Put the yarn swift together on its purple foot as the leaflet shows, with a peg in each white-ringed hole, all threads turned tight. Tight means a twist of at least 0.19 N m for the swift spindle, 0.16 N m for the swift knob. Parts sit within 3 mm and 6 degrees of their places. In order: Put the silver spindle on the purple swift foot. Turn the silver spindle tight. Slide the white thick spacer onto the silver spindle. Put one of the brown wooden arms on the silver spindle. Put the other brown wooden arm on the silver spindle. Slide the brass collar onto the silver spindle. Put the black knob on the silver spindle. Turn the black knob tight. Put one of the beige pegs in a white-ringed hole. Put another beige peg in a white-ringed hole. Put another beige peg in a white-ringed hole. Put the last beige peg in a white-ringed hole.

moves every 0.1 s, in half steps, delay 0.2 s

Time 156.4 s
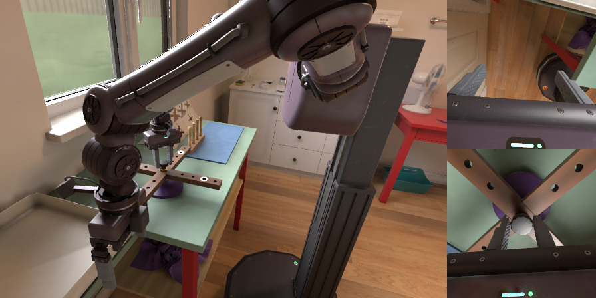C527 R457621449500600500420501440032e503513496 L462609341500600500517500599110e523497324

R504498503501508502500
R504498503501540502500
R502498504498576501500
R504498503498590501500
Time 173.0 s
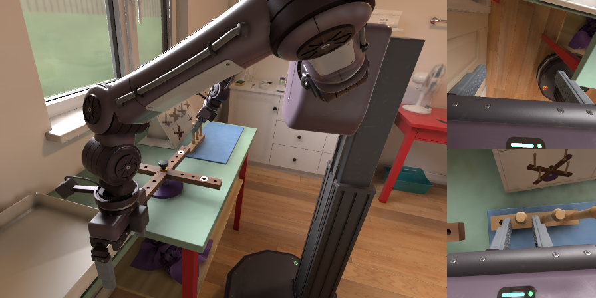C527 R476621530451587513525500597032e558523569 L462609341500600500517500599110e522497324

R487526505
R489522504
R495512503
R501502502
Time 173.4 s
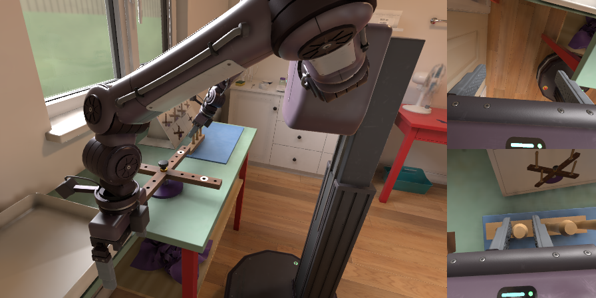C527 R471629531451586513525500597032e552526567 L462609341500600500517500599110e522497324

hold
R504498500500500500468
hold
R500500500
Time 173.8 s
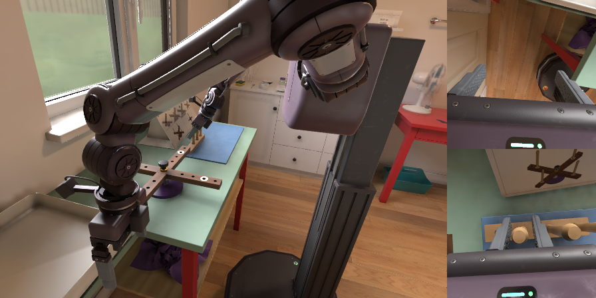C527 R471629531451586513525500597032e552526567 L462609341500600500517500599110e522497324

hold
hold
R503498501
hold
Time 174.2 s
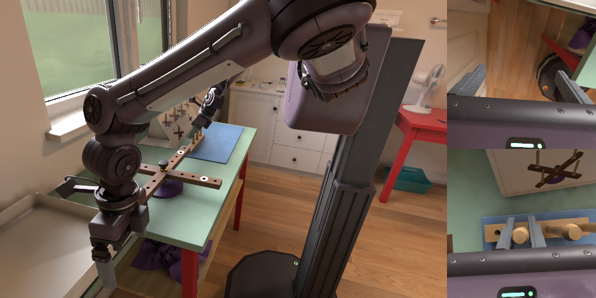C527 R471629531451586513525500597014e552526566 L462609341500600500517500599110e522497324

hold
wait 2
R502482499
R501462497e501482502
R499442487500498500500
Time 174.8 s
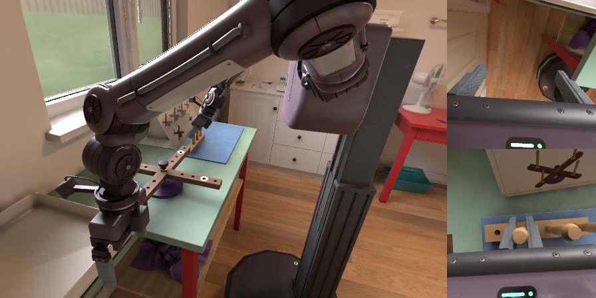C527 R471628531451586513525500597013e553526567 L462609341500600500517500599110e522497324

R494432469500494500500
R490432448500490500500
R485436431500488500500
R482440421500488500500e443470475
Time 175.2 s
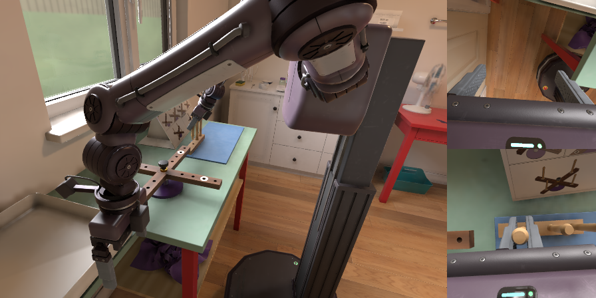C527 R470616526451586511522500598013e553522567 L462609341500600500517500599110e523498324

R481444415500486500500
R481454412502486499500
R481462408500484500500
R480470406500484500500
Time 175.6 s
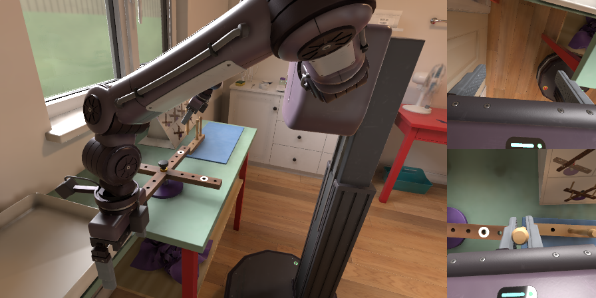C527 R465602505450586505510500599013e539515560 L462609341500600500517500599110e523498324

R479478404500484500500e433484445
R479484404500484500500e435486440
R478488402498482501500e440490437
R480494401498482501500
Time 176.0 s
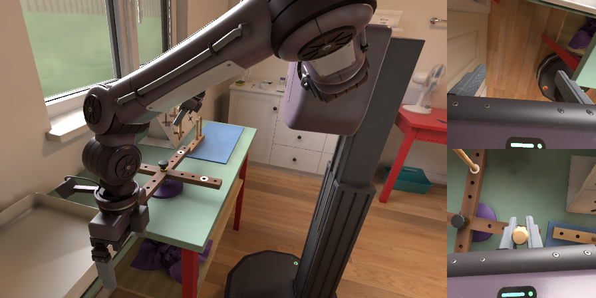C527 R461597486450587500499499600013e528513551 L462609341500600500517500599110e523498324

R480496401500482500500
R481498403500484500500
R478498402498484501500e458504427
R478500402498482501500e463502424
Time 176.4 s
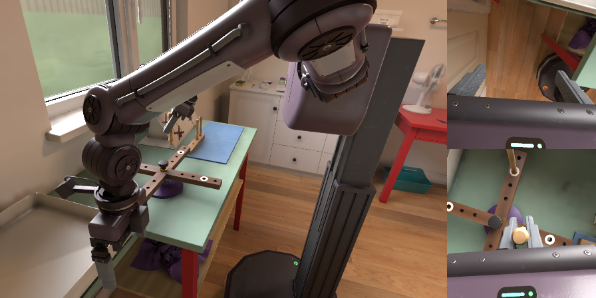C527 R456596464451587493486499599013e515512537 L462609341500600500517500599110e523498324

R481500403498482501500e466508423
R481502403500484500500e474510423
R481502403500484500500e476508415
R481502403499484503500
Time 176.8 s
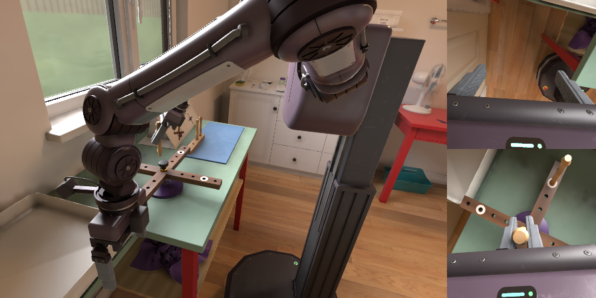C527 R451597441452587487473500596013e507513520 L462609341500600500517500599110e523498324

R480506406499484503500
R483516416498484501500
R486524430498486501500
R493528458500492500500
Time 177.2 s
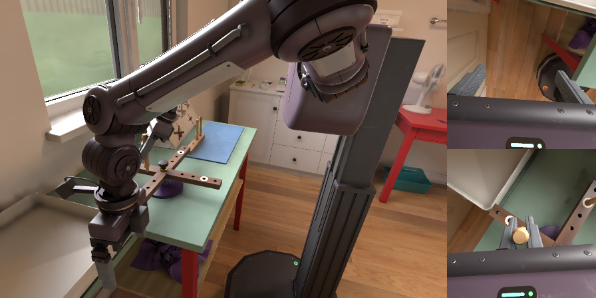C527 R446599419454587481461500592013e503516502 L462609341500600500517500599110e523497324

R499526485e501516472
R502514499e499508485
Re500500491
R502498504
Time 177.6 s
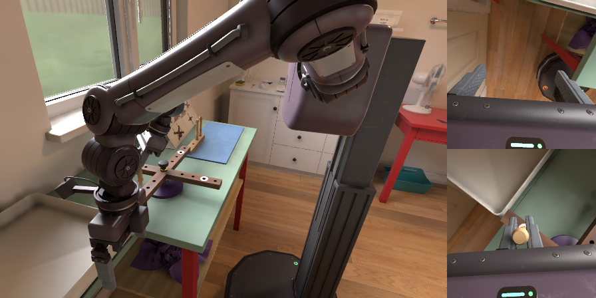C527 R444605411455587479457500590013e503520492 L462609341500600500517500599110e523497324

hold
hold
hold
R504498503
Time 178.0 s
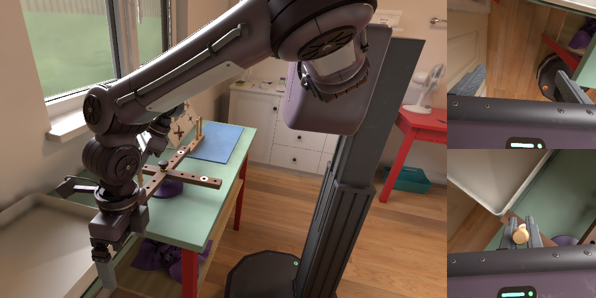C527 R444605411455587479457500590013e503520491 L462609341500600500517500599110e523497324

R505498504
hold
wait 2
R503512501
R503528501
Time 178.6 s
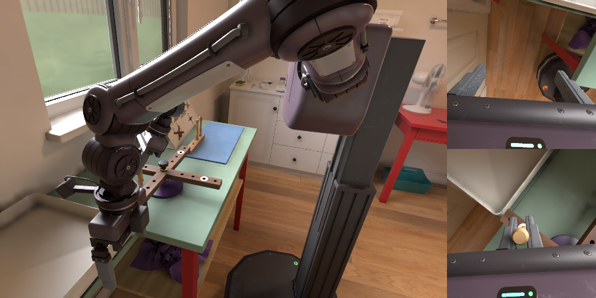C527 R444605411455587479457500590013e503520492 L462609341500600500517500599110e523497324

R503532501
R501528502
R501524502
R504522503
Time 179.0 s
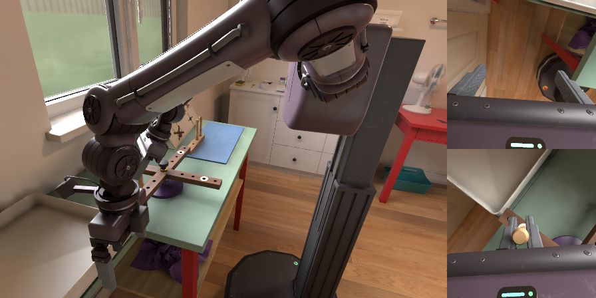C527 R444610411455587479457500590013e503523491 L462609341500600500517500599110e523497324

R504520503
R504518503
R503510501
hold
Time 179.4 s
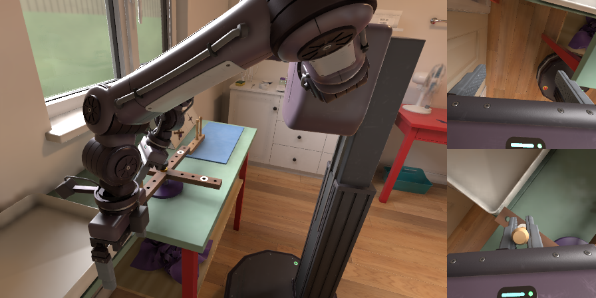C527 R444616411455587479457500590013e503527490 L462609341500600500517500599110e523497324

hold
R504498503
R504498503500500500519
hold
hold
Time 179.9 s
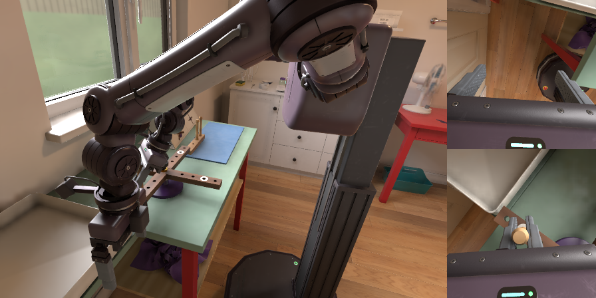C527 R444617411455587479457500590013e503528490 L462609341500600500517500599110e523497324

hold
hold
hold
hold
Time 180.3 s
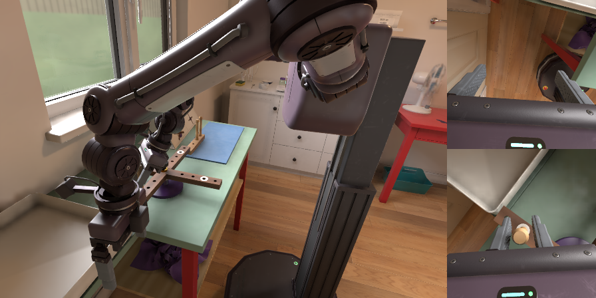C527 R444617411455587479457500590032e503528490 L462609341500600500517500599110e523497324

hold
R510482506
R520462512e496476518
R531444519e497462527
R541432525e499458535
R544426535500502500500e503460546
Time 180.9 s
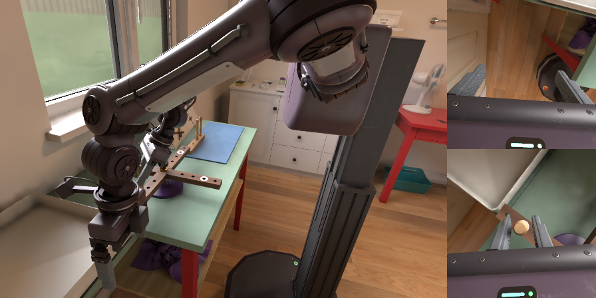C527 R448610413455587479457500590032e502522494 L462609341500600500517500599110e523497324

R545432548500506500500e507462553
R544444567500510500500e510464560
R543456582500512500500e515472569
R539472592500514500500e519480572
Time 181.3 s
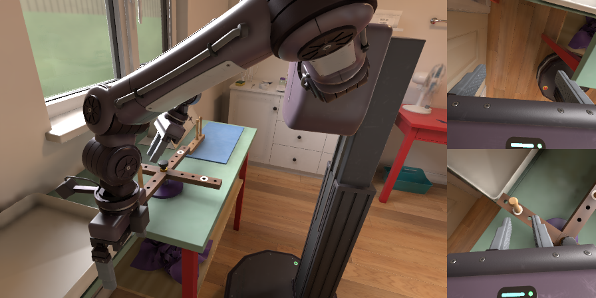C527 R457595424454586480461500592032e504513507 L462609341500600500517500599110e523497324

R535488602500516500500
R534494607502518499500
R534496607501518497500e535496576
R535498604499518498500e542494577
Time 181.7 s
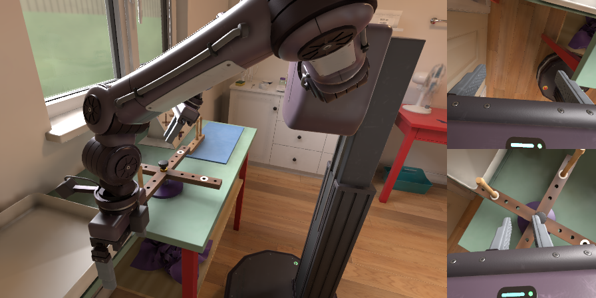C527 R465591445451586486472500596032e510510525 L462609341500600500517500599110e523497324

R536500606500518500500e549496576
R533498605500518500500
R535498604502518499500
R535500604502518499500
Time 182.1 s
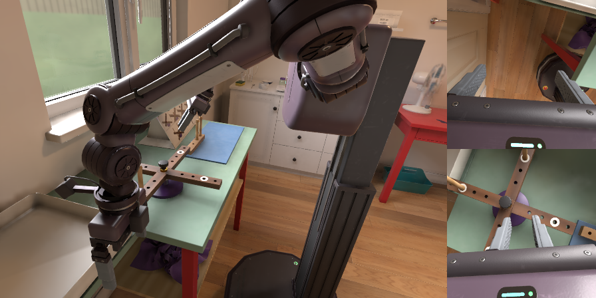C527 R472591469450586492485501599032e521509544 L462609341500600500517500599110e523498324

R533502605500516500500e579508568
R533502605500516500500
R535502604500518500500
R536506603500518500500
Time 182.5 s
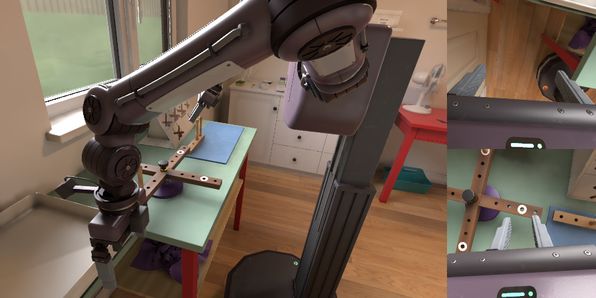C527 R479591492450586499498500600032e539511560 L462609341500600500517500599110e523497324

R535508604500518500500
R534512603500518500500
R534516603502518499500
R529524598502516499500
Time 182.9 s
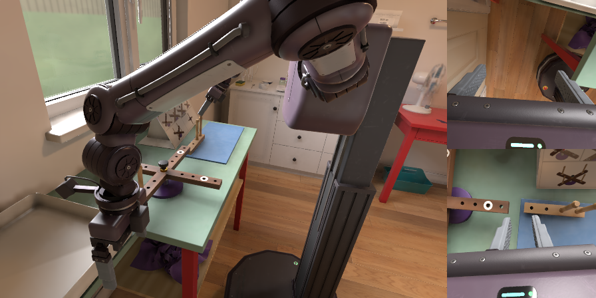C527 R485593512450586505511501599032e558516568 L462609341500600500517500599110e523498324

R521532591500514500500
R507544574500512500500
R491552555501508502500
R485546531501504502500
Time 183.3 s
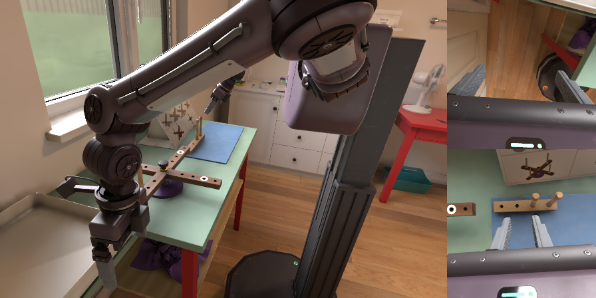C527 R490601535451587511523500597032e582523571 L462609341500600500517500599110e522497324

R486534512500502500500
R492516502
hold
hold
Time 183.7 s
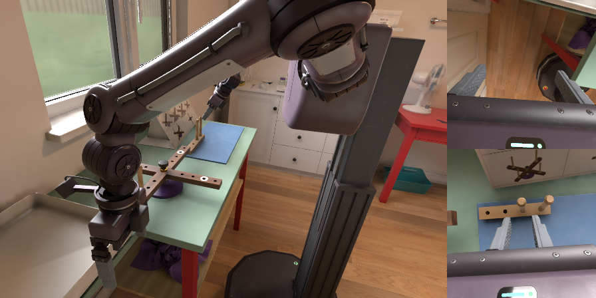C527 R487609539452587512525500597032e581524571 L462609341500600500517500599110e522497324

hold
hold
hold
R499498498
R501498497
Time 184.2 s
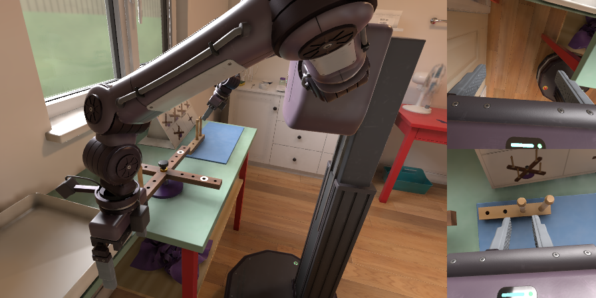C527 R487608539451587512525500597032e580524571 L462609341500600500517500599110e522497324

hold
hold
hold
R493514504
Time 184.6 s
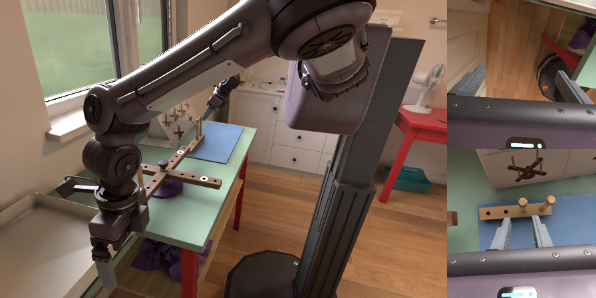C527 R487608539451587512525500597032e580524571 L462609341500600500517500599110e522497324

R484530509
R476542511e459498500
R472548511e450496496
R473546513
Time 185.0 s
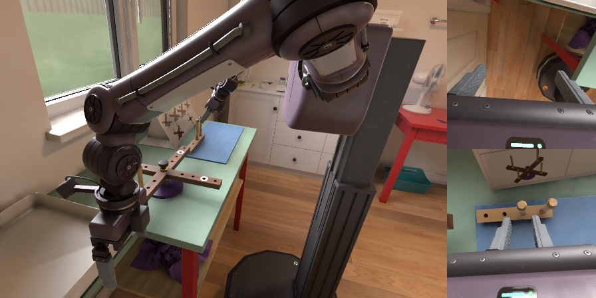C527 R483615540452587512525500597032e575524571 L462609341500600500517500599110e522497324

R480540509
R484534504
R484530504
R486526503
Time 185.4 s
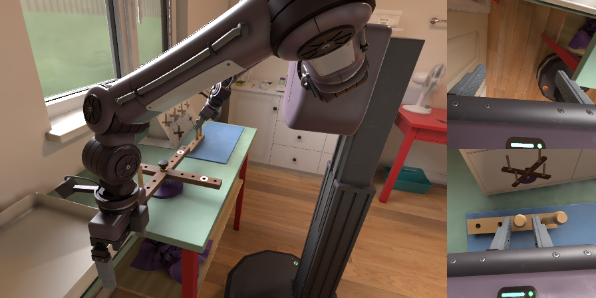C527 R478623542452587512525500597032e568524570 L462609341500600500517500599110e522498324

R490522503
R495512503
hold
hold
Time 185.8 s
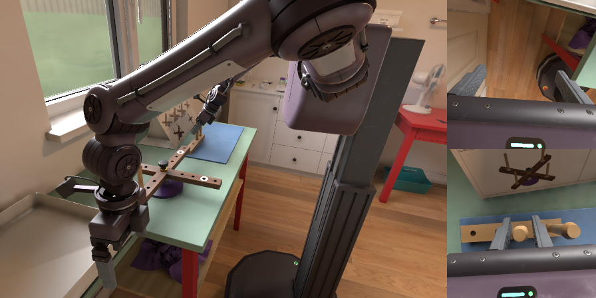C527 R475629543452587512525500597032e562526569 L462609341500600500517500599110e523498324

R503498501500500500468
hold
hold
hold
